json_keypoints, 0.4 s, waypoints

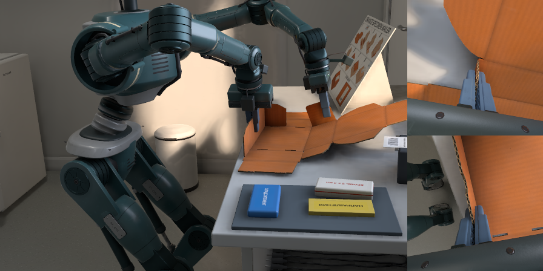R 388 -65 877, 0 29 -96, 100 1 1, 3. L 567 86 881, 20 0 -98, 1 -100 0, 3. Base. Camera 693 -1413 1296, -30 90 -30, 95 30 -5
{"right": {"points": [388.0, -100.7, 992.1, 377.1, -65.5, 877.4, 399.7, -65.3, 877.5]}, "left": {"points": [542.6, 86.1, 998.9, 567.0, 75.0, 881.4, 566.7, 98.0, 881.4]}, "base": [0.0, 0.0, 0.000]}

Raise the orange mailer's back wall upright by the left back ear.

{"right": {"points": [388.8, -101.0, 980.4, 378.0, -66.3, 865.5, 398.4, -66.3, 865.4]}, "left": {"points": [464.8, 86.4, 988.3, 532.1, 75.0, 888.8, 531.8, 99.6, 888.8]}, "base": [-0.1, -0.1, 0.000]}
